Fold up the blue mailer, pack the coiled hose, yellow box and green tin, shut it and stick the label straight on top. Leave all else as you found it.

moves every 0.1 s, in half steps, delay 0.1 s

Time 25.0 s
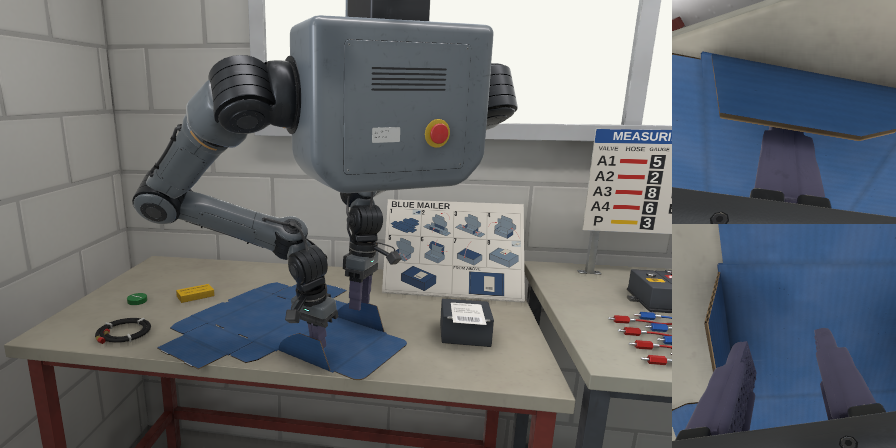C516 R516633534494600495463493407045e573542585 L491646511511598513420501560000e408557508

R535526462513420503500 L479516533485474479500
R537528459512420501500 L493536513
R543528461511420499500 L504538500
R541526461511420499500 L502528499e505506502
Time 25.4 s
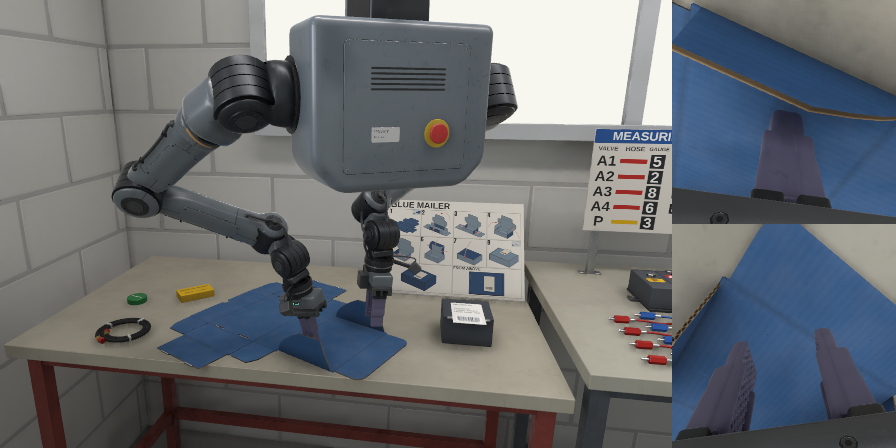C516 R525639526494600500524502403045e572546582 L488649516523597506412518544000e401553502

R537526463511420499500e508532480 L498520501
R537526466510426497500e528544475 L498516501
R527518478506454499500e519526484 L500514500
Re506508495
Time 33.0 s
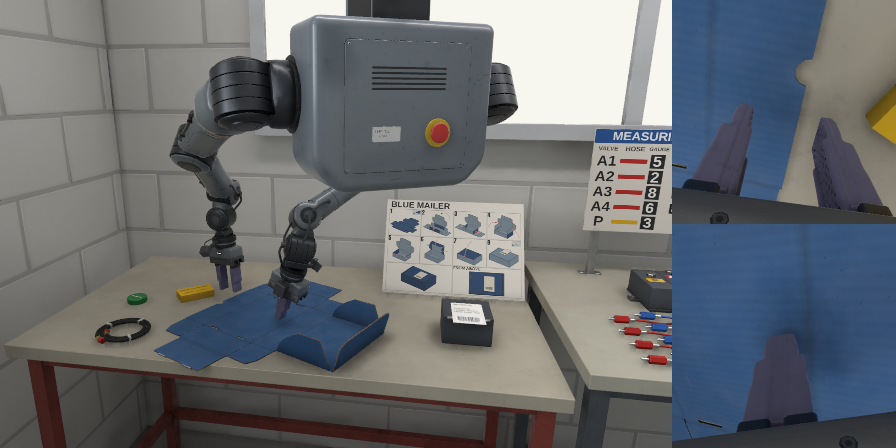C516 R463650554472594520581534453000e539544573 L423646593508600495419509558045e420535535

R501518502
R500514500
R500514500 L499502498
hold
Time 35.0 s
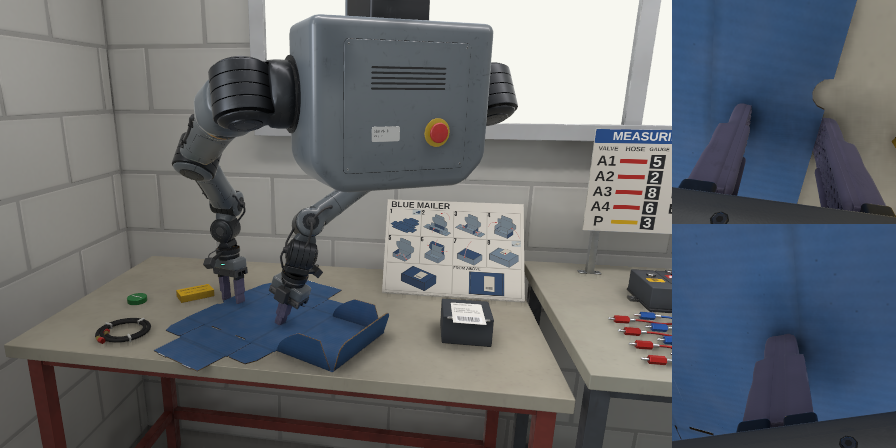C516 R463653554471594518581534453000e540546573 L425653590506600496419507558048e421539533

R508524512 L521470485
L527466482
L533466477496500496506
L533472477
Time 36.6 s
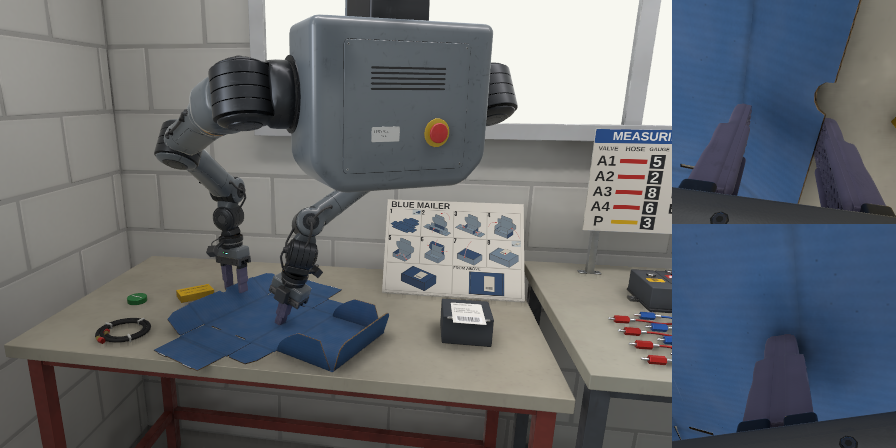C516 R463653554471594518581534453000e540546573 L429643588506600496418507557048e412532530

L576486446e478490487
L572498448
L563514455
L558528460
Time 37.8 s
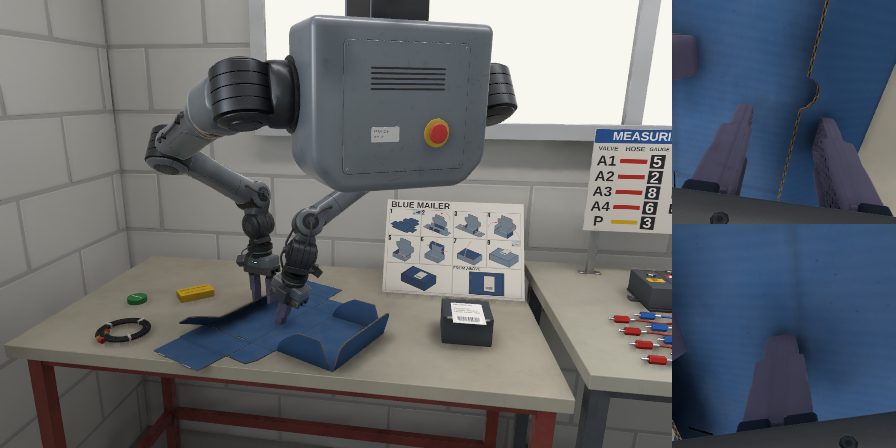C516 R463653554471594518581534453000e540546573 L451645572505600497418506557045e409535527

hold
hold
L513522491
hold
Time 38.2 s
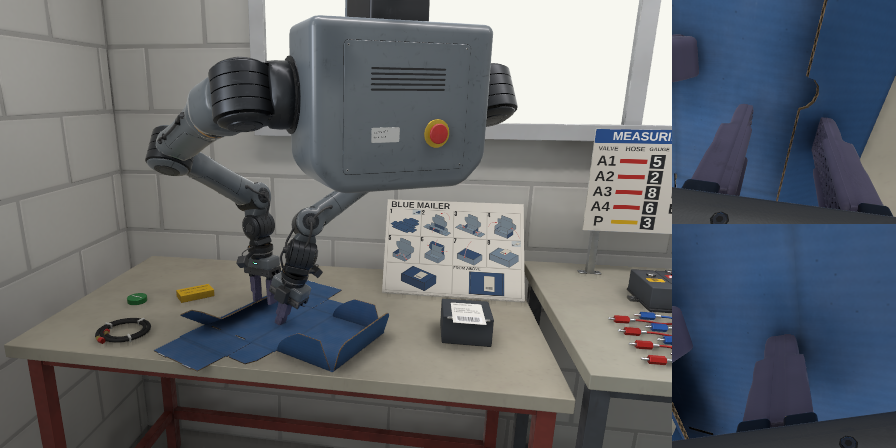C516 R463653554471594518581534453000e540546573 L451646572505600496418506557045e410536527

hold
hold
hold
hold
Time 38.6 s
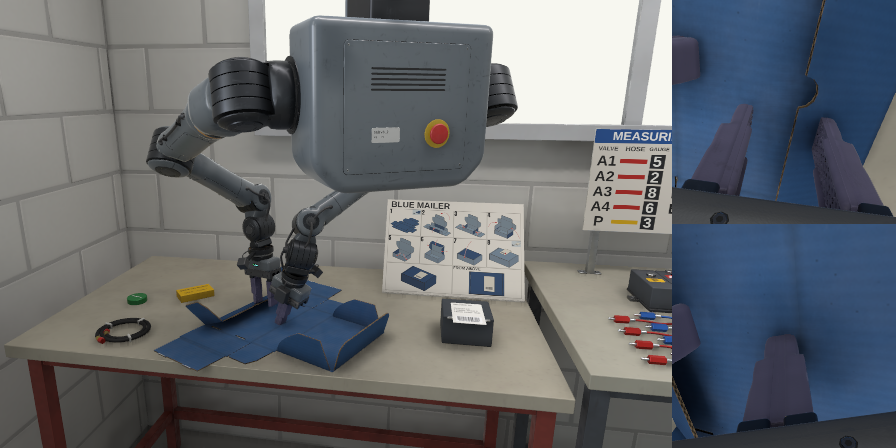C516 R463653554471594518581534453000e540546573 L452647572506600496418507557045e410537527

hold
hold
hold
L504488498
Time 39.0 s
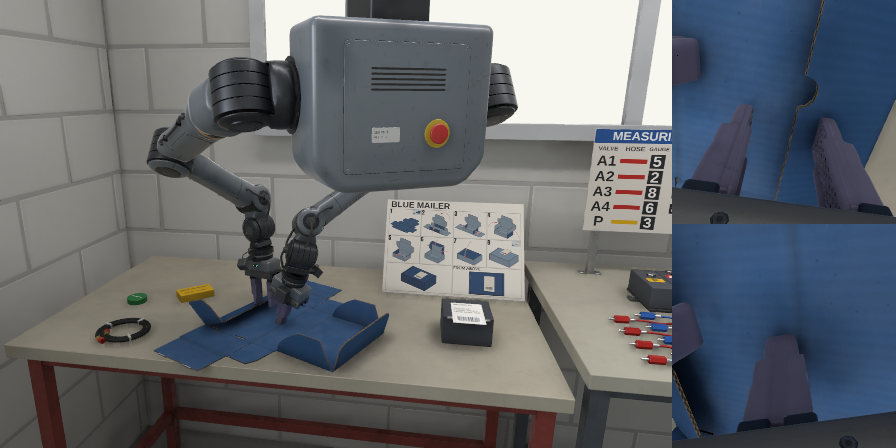C516 R463653554471594518581534453000e540546573 L452647572506600496418507557045e410537527

L496464502
R506518508 L485442510
R505512506 L478430518e478454500
R502504504 L483434515
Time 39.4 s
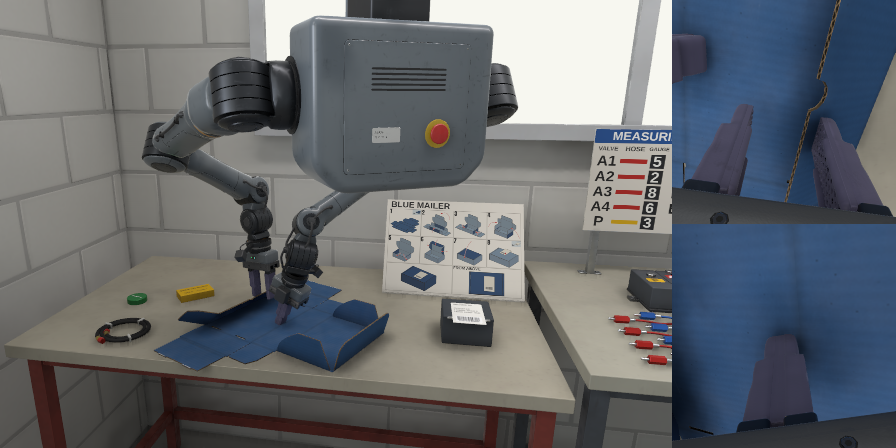C516 R463653554471594518581535453000e540546573 L451642572507600495419508557045e407533526

R501492502 L494450505
R500470500e495480507 L500474500
R504454503501494497510
R529468526504468489500
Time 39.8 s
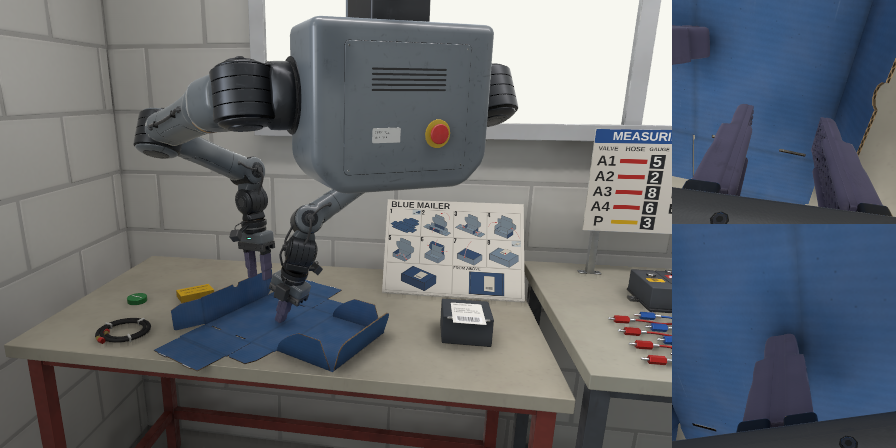C516 R463649554472594519581534453000e539544574 L448629574507600495419509558045e404526526

R556492550505440479518 L504504494502500499489
R568502560504428476500 L516516461506500499500
R567504558503426479516 L527532424511500499478
R568504555501426479500e536466527 L530538404514500497500
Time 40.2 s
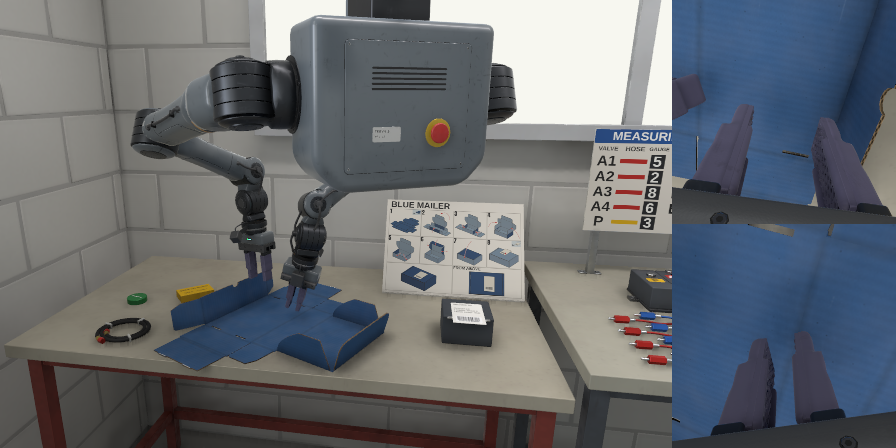C516 R473645564478597513597524489018e543533581 L449630571508600497419508558038e402527523

R568502555500424482508e547484523 L533536405515500495487
R567502558497424486500e553492520 L534536407513500496500
R568502560496424487509e548496516 L534536407513500496489e477528445
R567502558494422487500e542498512 L533536405513498496500e478528442
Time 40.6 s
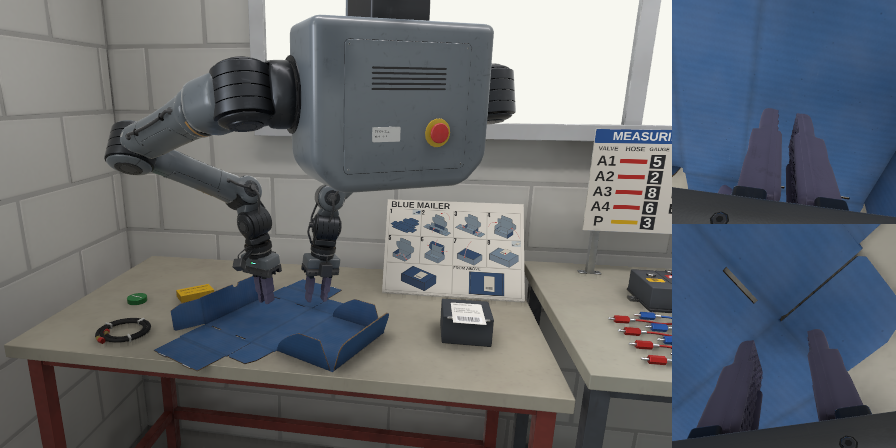C516 R488646576487599502589511545036e553528586 L456638550510599508419503558011e394533510

R560502553491428491500e531496509 L528536412514498497500e485532443
R539502532496456496500e518498504 L518542446
R514500511499486498500e507498501 L507546483
R499500503 L500538500
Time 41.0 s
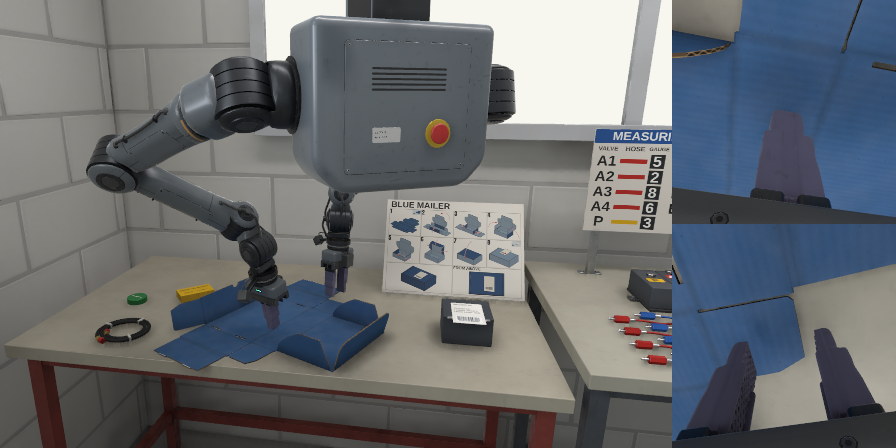C516 R500646587494600493560509580045e560527588 L462645533512598516418500558000e391540499

L498526501
L498518501
L500516500
hold
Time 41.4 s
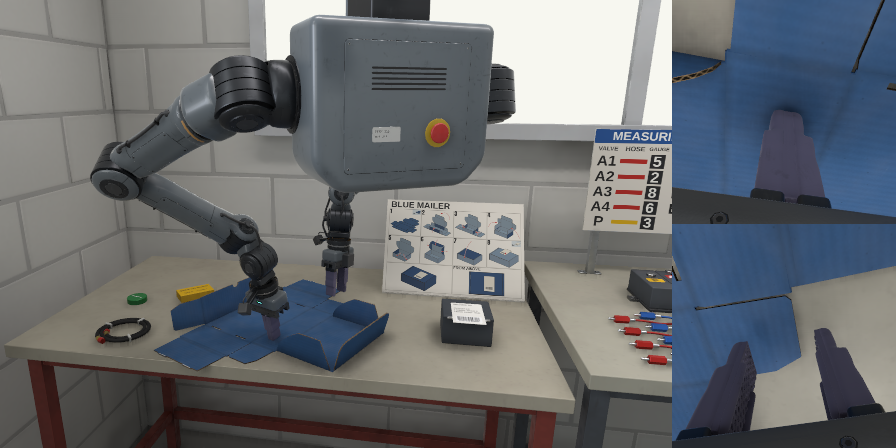C516 R501646587495600493558509581045e560527588 L462652532512598517418500558000e392543499

hold
hold
hold
R497520495 L500514500
R496538491 L500516500
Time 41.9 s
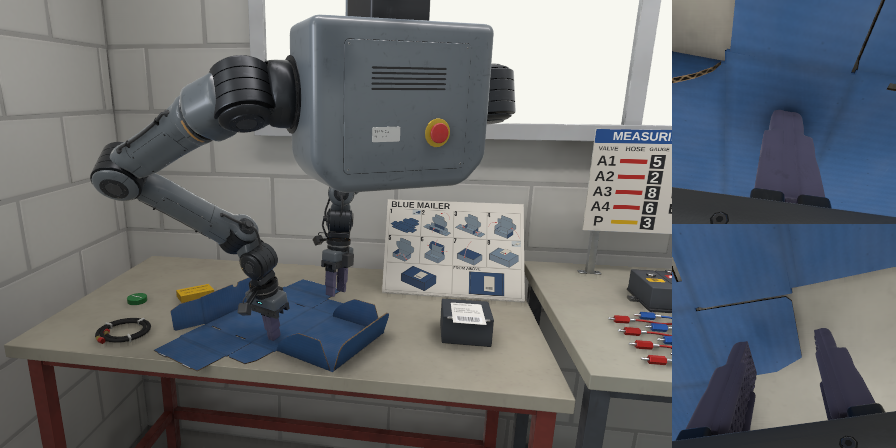C516 R501646587495600493558509581045e560527588 L462652532512598517418500558000e392543499

R496538491 L498518501
R498526496e496526491 L497520499
R496514493e501522493 L497522499
R494506487e502516495 L497524499
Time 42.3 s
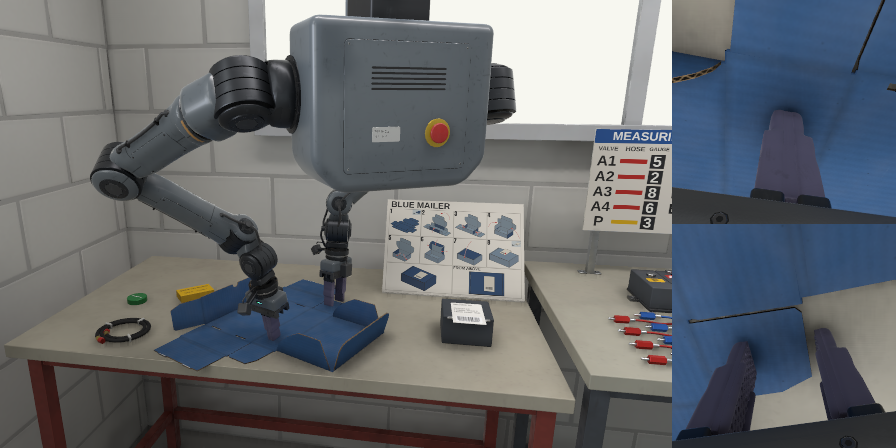C516 R499653585495600493558509581045e557533586 L462652532512598517418500558000e392543499

R490506480
R485502474
R486492476
R489478479
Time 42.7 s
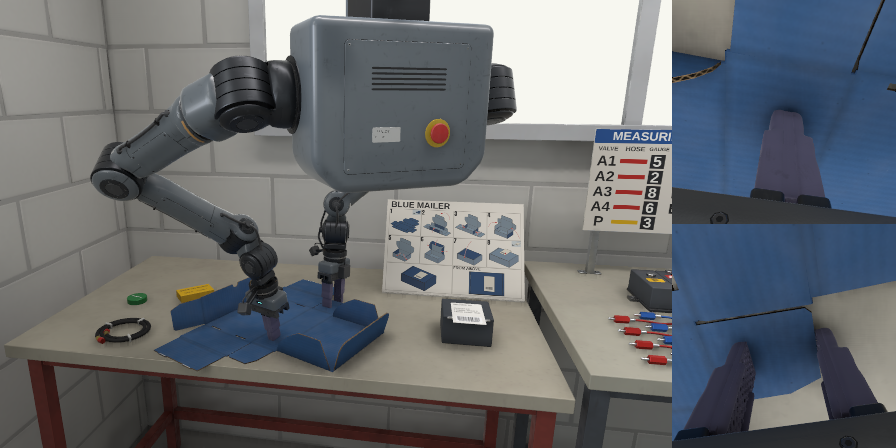C516 R498653584496600495558507581047e557535585 L462653532512598516418500558000e392543499

R486464476
R483460471
R478460464495498503507
R480468465
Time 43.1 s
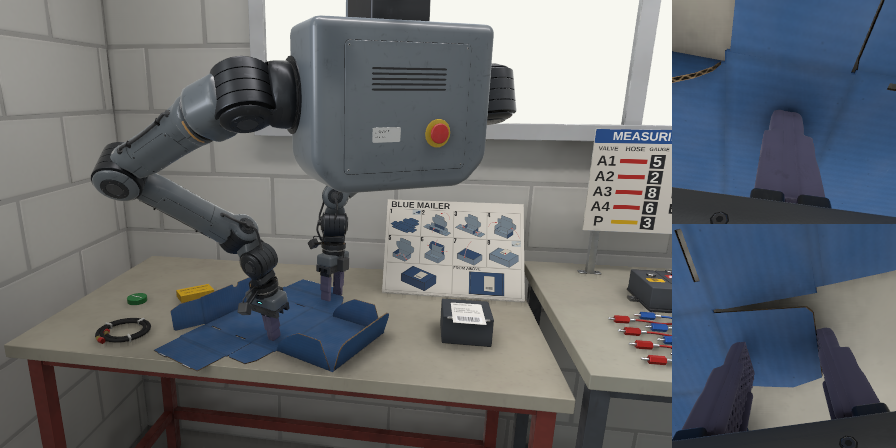C516 R498646583496600495558506581048e558531587 L462653532512598516418500558000e392543499

R498504492
R520542521
R521554523
R511546513
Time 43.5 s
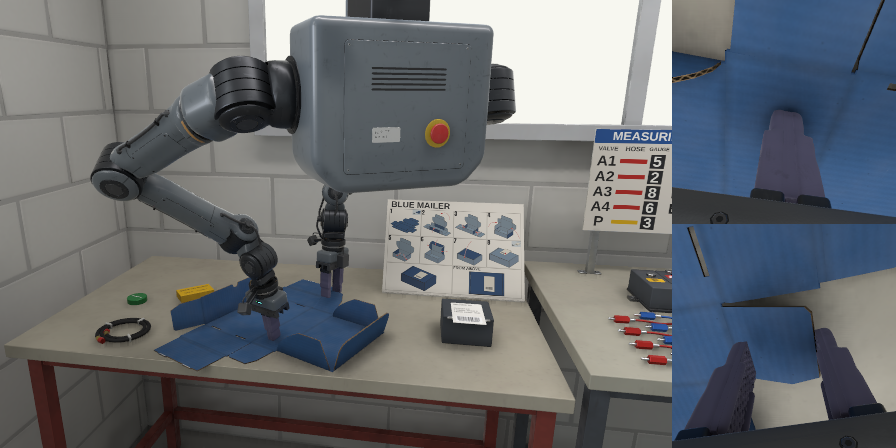C516 R498646583496600493557508582045e559531587 L462653532512598516418500558000e392543499

R498520496
R491494487
R490474485
R487462479
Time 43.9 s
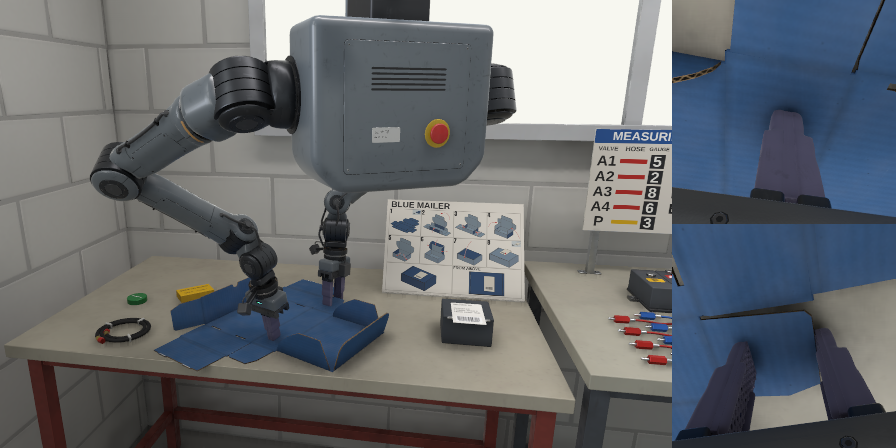C516 R498651584495600493557508581046e558534586 L462653532512598516418500558000e392543499

R480460470
R472462458
R462464443
R457470432
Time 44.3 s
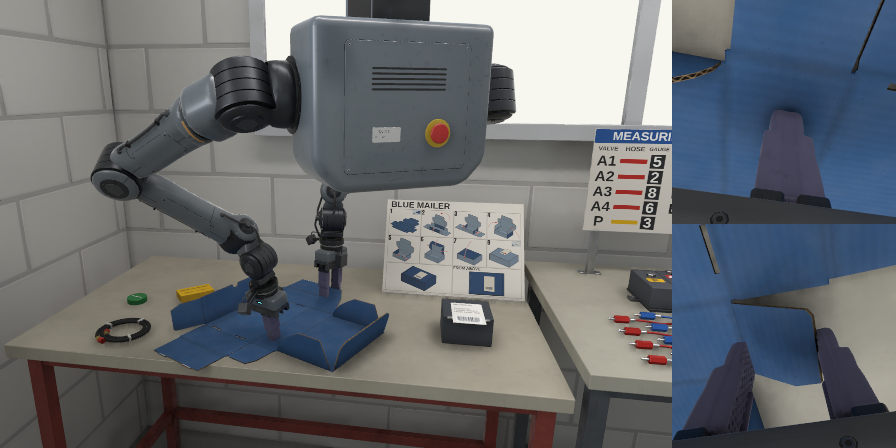C516 R495642580496600494558507581046e558529587 L462653532512598516418500558000e392543499

R457480437
R458490438
R459510440
R463530445
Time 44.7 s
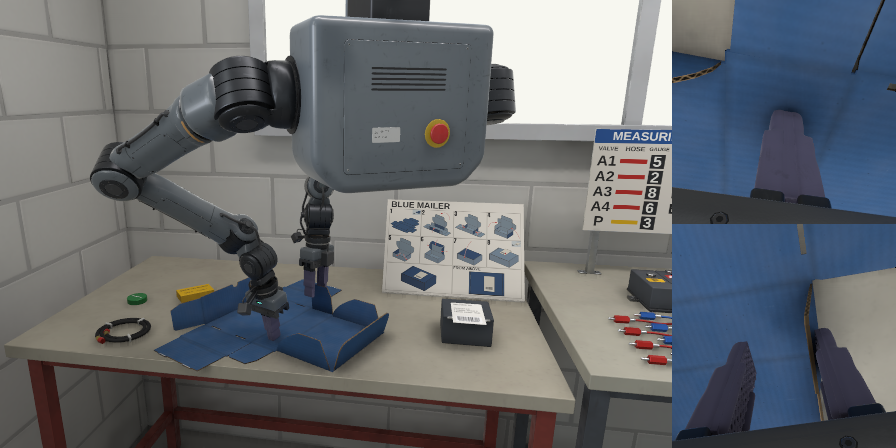C516 R485638566495600493557508581045e550530585 L462653532512598516418500558000e392543499

R473546455
R481550467e470532472
R488544481e478524478
R496532491e488516486
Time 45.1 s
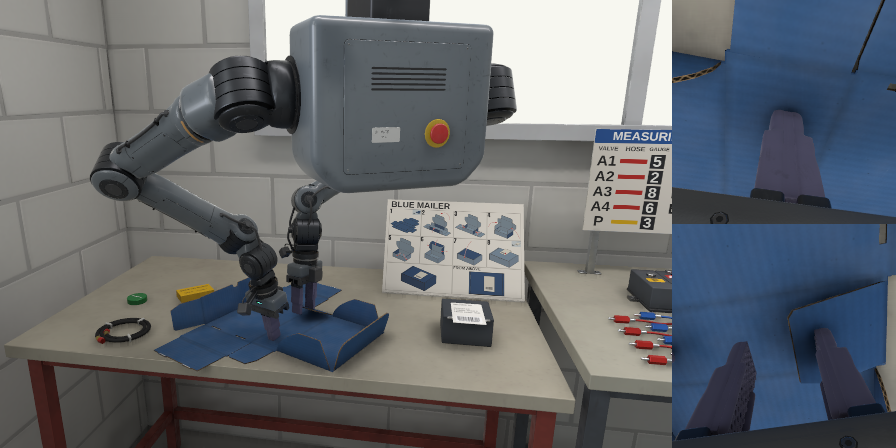C516 R478647556495600493557509581045e541537578 L462653532512598516418501558000e392543499

R498516496
R502506499
hold
hold
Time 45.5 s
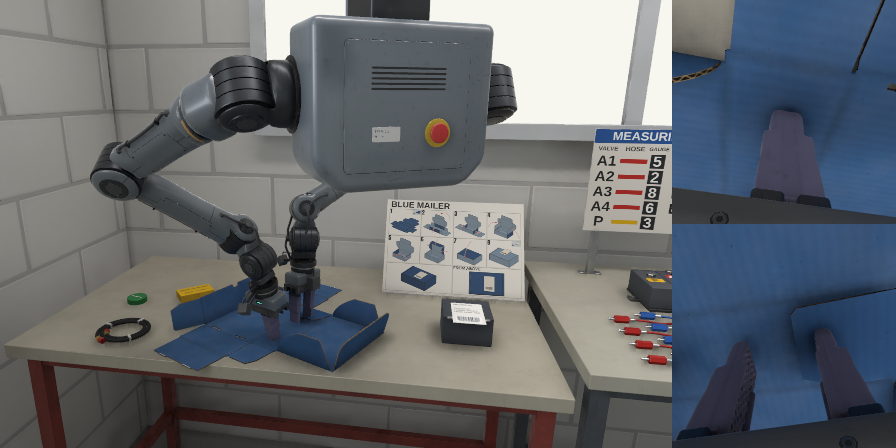C516 R478650554495600493557508581045e539539576 L462653532512598516418500558000e392543499

R507472505
R512438514
R519422529 L497518499
R522422529 L497512499
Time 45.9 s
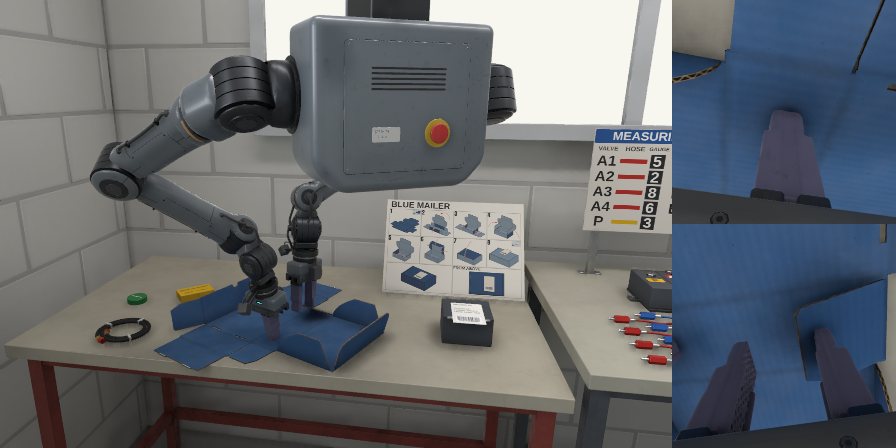C516 R479641557495600493557508581045e542535579 L462653532512598517418500558000e392543499

R516432519 L497504499
R505450506 L500492500
R500474500 L500468500
R500492500500500500500 L498452501
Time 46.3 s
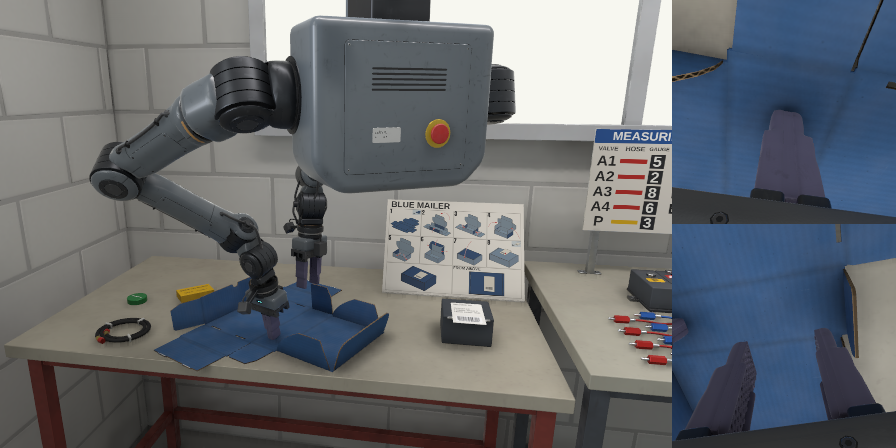C516 R482628560495600493557509581045e547526585 L462651532512598517418500558000e392543499

L498468501
L500490500
hold
hold
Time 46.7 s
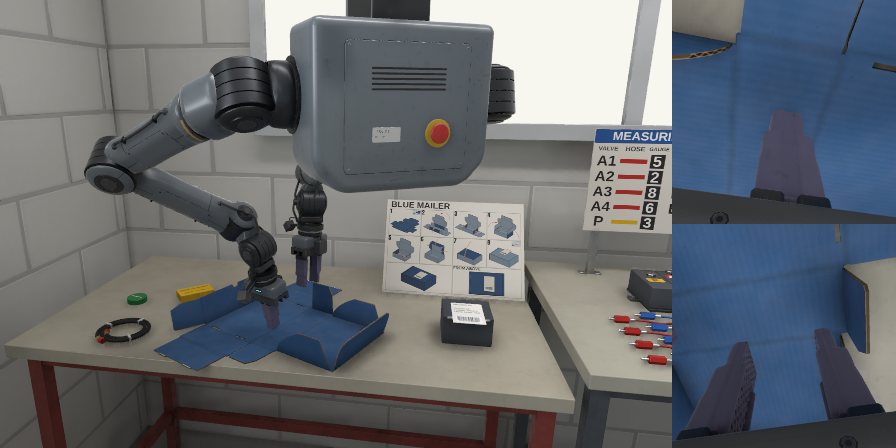C516 R482628560495600493557509581045e548525585 L462645532512598517418500558000e390540498

hold
hold
L503502501
hold
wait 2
